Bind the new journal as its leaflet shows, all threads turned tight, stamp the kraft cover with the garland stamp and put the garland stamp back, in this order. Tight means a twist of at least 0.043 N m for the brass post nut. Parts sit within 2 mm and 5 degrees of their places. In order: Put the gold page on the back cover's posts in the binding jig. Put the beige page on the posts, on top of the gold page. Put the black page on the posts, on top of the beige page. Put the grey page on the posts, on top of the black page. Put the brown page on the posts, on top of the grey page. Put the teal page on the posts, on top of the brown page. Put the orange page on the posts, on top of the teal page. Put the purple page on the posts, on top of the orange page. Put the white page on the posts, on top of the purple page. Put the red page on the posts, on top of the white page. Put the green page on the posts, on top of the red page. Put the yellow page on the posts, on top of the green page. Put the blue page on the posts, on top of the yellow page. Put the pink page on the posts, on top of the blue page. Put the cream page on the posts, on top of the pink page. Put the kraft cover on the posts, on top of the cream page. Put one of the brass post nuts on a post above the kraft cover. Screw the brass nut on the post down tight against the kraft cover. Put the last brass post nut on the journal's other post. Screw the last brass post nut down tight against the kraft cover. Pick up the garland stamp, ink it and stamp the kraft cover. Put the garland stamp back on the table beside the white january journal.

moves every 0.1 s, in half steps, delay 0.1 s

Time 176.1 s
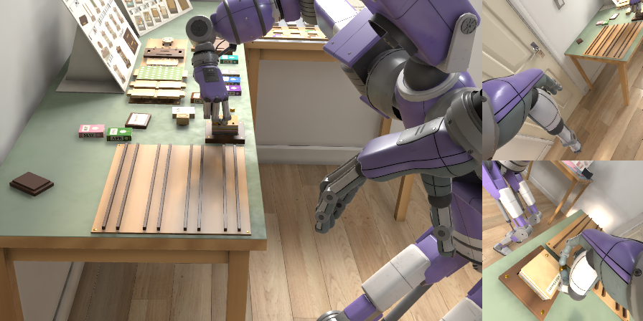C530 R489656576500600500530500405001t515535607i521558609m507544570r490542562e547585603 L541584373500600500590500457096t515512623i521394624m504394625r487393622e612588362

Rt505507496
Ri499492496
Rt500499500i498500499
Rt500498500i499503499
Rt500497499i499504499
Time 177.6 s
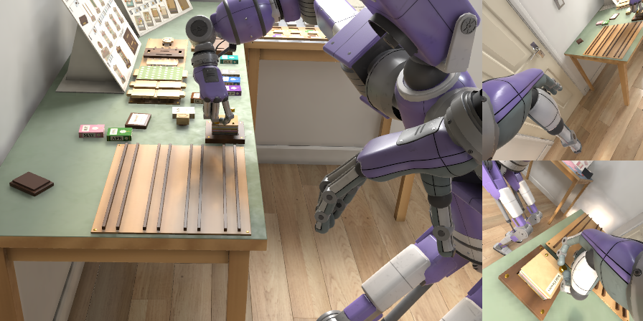C530 R489656576500600500530500405000t510537607i526555608m507544570r490542562e547585603 L541584373500600500590500457096t515512623i521394624m504394625r487393622e612588362

Rt507505497
Ri495494496
Rt506506497
Rt506506496
Ri498493495
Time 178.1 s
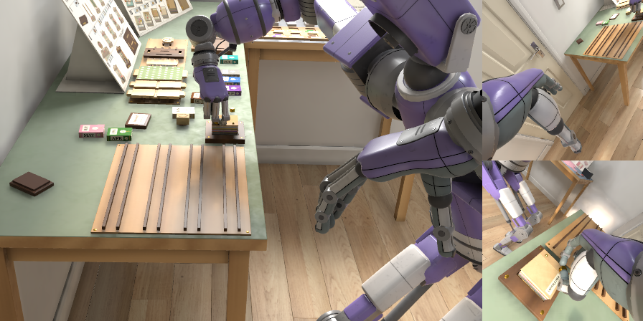C530 R489656576500600500530500405001t515535607i521557609m507544570r490542562e547585603 L541584373500600500590500457096t515512623i521394624m504394625r487393622e612588362

Rt505507496
Ri499492496
Rt501499500i499501499
Rt500497500i499504499
Rt499497500i500504499
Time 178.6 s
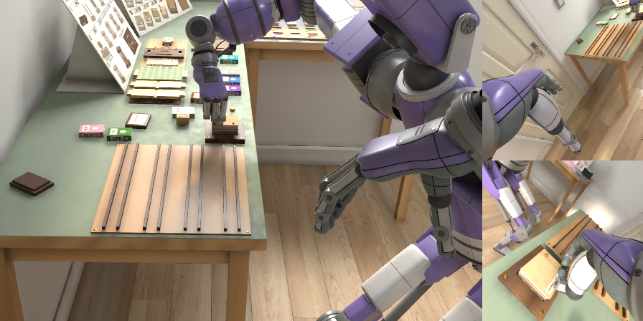C530 R489656576500600500530500405003t519534606i518560608m507544570r490542562e546585603 L541584373500600500590500457096t515512623i521394624m504394625r487393622e612588362

Rt496498500i504502500
Rt492500500i508499500
Rt489502500i509496500
Rt492503500i506495500
Rt498504500i501494499
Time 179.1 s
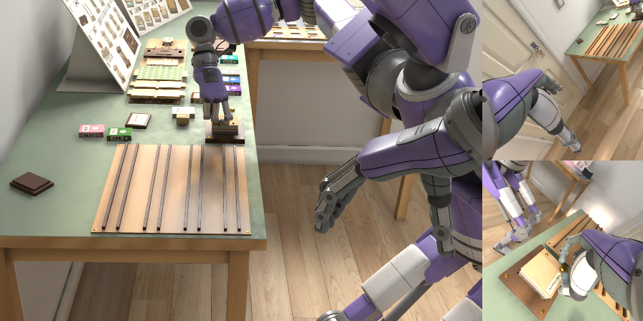C530 R489656576500600500530500405003t508534606i528558608m507544570r490542562e546585603 L541584373500600500590500457096t515512623i521394624m504394625r487393622e612588362

Rt504507499i496492498
Rt506509498i494491497
Rt506506498i496494497
Rt506505498
Rt506505497i497494496
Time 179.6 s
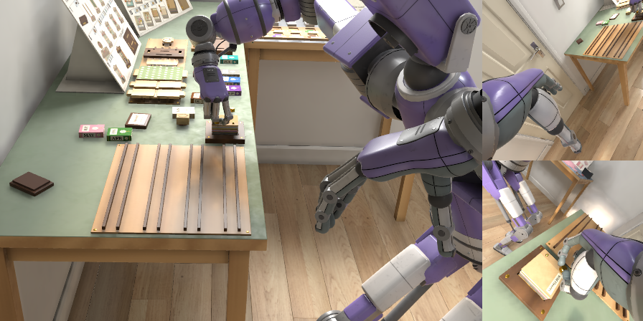C530 R489656576500600500530500405000t511537607i525555609m507544570r490542562e547585603 L541584373500600500590500457096t515512623i521394624m504394625r487393622e612588362

Rt506505497i496494496
Rt506506497
Rt506506496i496493495
Rt506507496i497493495
hold
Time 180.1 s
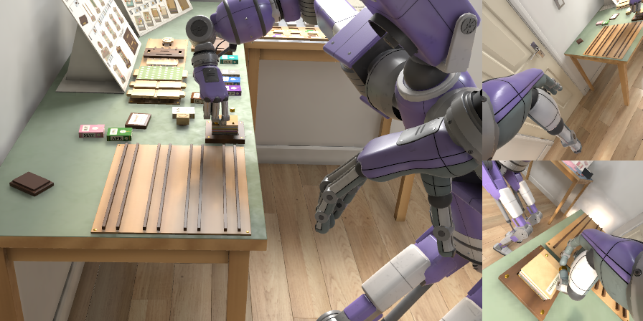C530 R489656576500600500530500405001t517535606i520558609m507544570r490542562e547585603 L541584373500600500590500457096t515512623i521394624m504394625r487393622e612588362

Ri500492496
Rt500499500i499500499
Rt501497500i500503499
Rt500497500i499504499
Rt497498500i502503500
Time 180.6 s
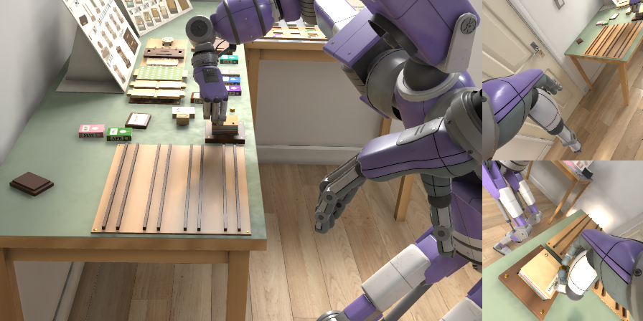C530 R489656576500600500530500405005t519533606i518561608m507544570r490542562e546585603 L541584373500600500590500457096t515512623i521394624m504394625r487393622e612588362

Rt493500500i506500500
Rt490501500i509497500
Rt491502500i508496500
Rt496503500i503495499
Rt502506499i498493498
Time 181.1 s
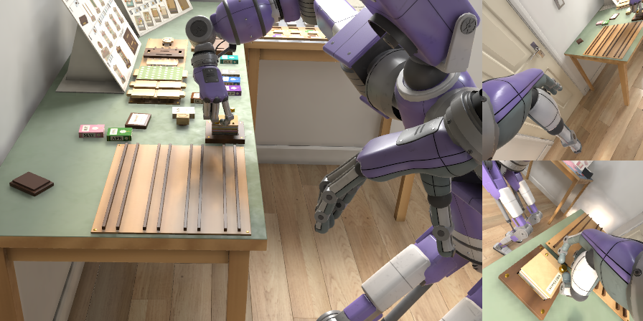C530 R489656576500600500530500405002t508534606i528558608m507544570r490542562e546585603 L541584373500600500590500457096t515512623i521394624m504394625r487393622e612588362

Rt506509498i495491497
Rt507507498
Ri496494497
hold
Rt506505497i496494496
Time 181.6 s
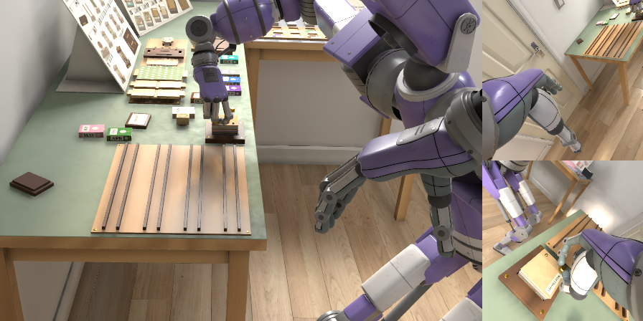C530 R489656576500600500530500405000t511536607i525556609m507544570r490542562e547585603 L541584373500600500590500457096t515512623i521394624m504394625r487393622e612588362

hold
Rt506506496i496493495
Rt506506496
Ri498493496
Rt505507497
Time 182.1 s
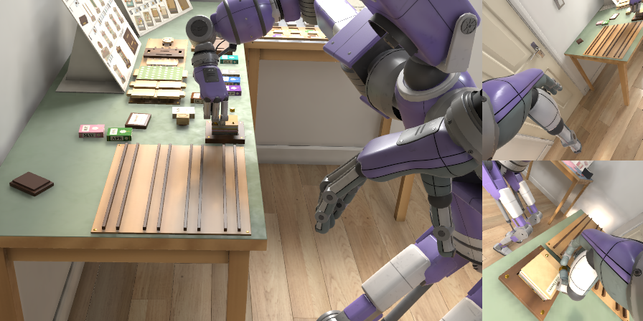C530 R489656576500600500530500405001t517535606i520558609m507544570r490542562e547585603 L541584373500600500590500457096t515512623i521394624m504394625r487393622e612588362

Rt502499500i499499499
Rt501498500i498502499
Rt501497500i499504499
Rt499498500
Rt495499500i505501500
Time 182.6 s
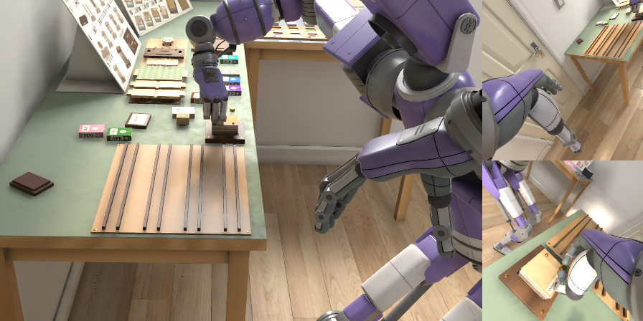C530 R489656576500600500530500405006t519532606i518561608m507544570r490542562e546585603 L541584373500600500590500457096t515512623i521394624m504394625r487393622e612588362

Rt490501500i508498500
R500500500t489502500i509496500
Rt493503500i505496500
Rt500505499i500494498
Rt505508498i496492497
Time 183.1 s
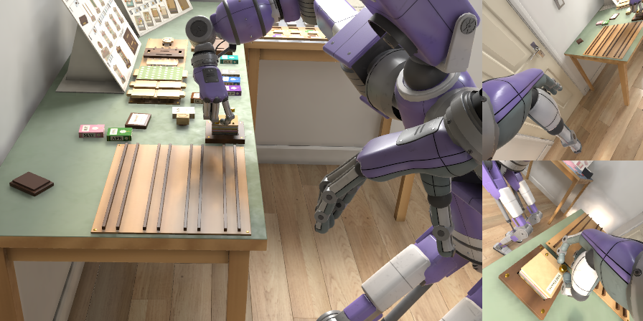C530 R489656576500600500530500405001t508535606i528557608m507544570r490542562e546585603 L541584373500600500590500457096t515512623i521394624m504394625r487393622e612588362

Rt507509498i495491497
Rt506505499i496494498
Rt506505498i496494497
Rt506505497
Rt506505497i496494496
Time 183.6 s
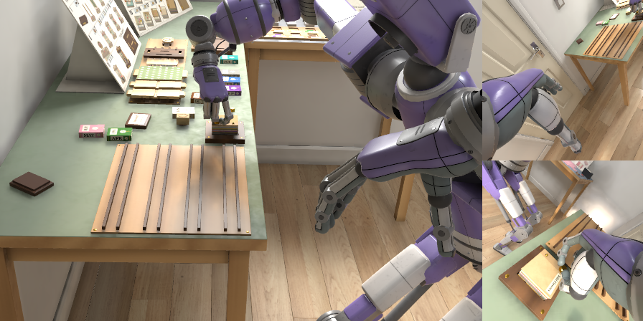C530 R489656576500600500530500405000t512537607i525555609m507544570r490542562e547585603 L541584373500600500590500457096t515512623i521394624m504394625r487393622e612588362

Rt506505497i495494496
Rt506506497
Rt506506496i497493495
Rt505507496i499492495
hold
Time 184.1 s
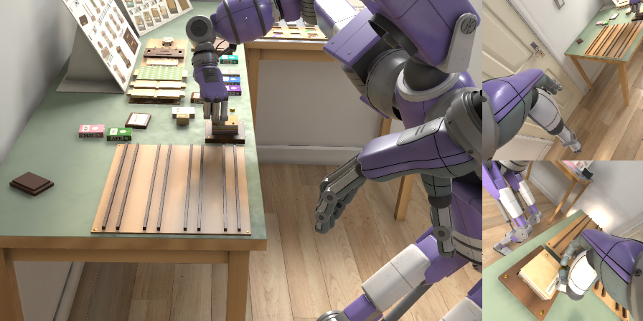C530 R489656576500600500530500405001t519535606i519558609m507544570r490542562e547585603 L541584373500600500590500457096t515512623i521394624m504394625r487393622e612588362

Rt500498500i499501499
Rt500497500i499504499
hold
Rt496498500i503502500
Rt492500500i507499500
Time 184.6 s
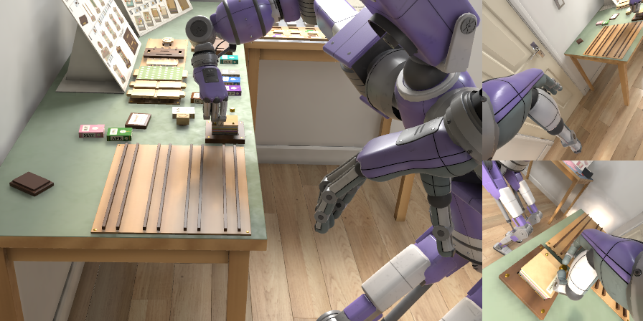C530 R489656576500600500530500405006t518532606i519562608m507544570r490542562e546585603 L541584373500600500590500457096t515512623i521394624m504394625r487393622e612588362

Rt489501500i509497500
Rt492502500i507496499
Rt497504500i502495499
Rt503507499i497493498
Rt506509498i495491497
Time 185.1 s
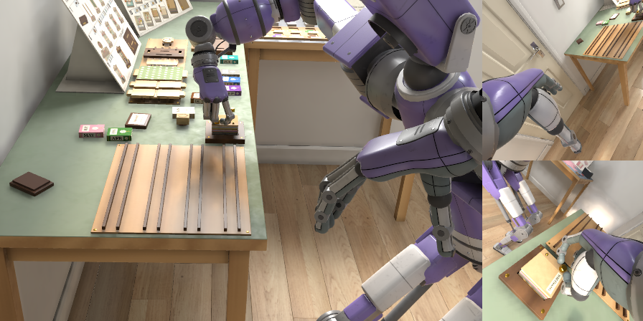C530 R489656576500600500530500405000t509536606i527555607m507544570r490542562e546585603 L541584373500600500590500457096t515512623i521394624m504394625r487393622e612588362

Rt506506498
Rt506505498i496494497
Rt506505497
Rt507505497i496494496
Ri496494496
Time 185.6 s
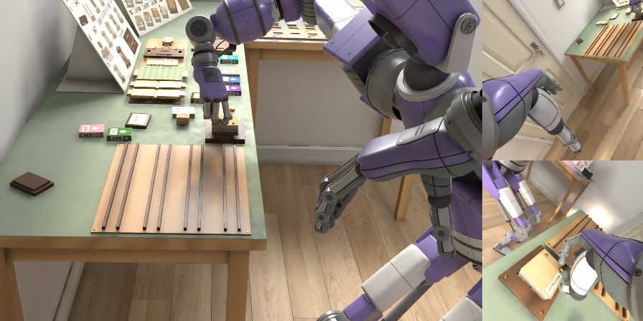C530 R489656576500600500530500405000t513536607i524556609m507544570r490542562e546585603 L541584373500600500590500457096t515512623i521394624m504394625r487393622e612588362

Rt506506497
Rt505506497i497493496
Rt505507497
Rt505507496
Rt501499500i499499499
